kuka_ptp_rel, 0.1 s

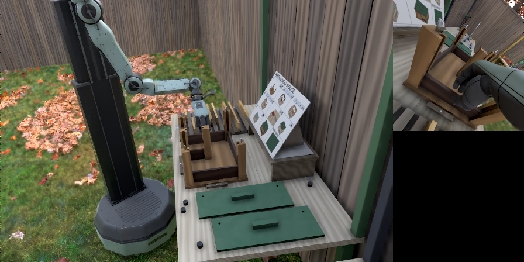R joints -65 13 72 -43 -89 98, 413 370 79, 11 -4 -99, 86 -49 11, 16, tips 19 38 149, 31 73 150, 8 74 150, -13 50 73. Torso joints 795. Base. Camera 1602 -486 897, -72 48 -49, 60 80 -9

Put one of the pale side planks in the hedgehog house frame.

PTP_REL {A1 -1.23, A2 -0.74, A3 1.99, A4 0.02, A5 0.90, A6 -2.65}
GRIP(15.5)
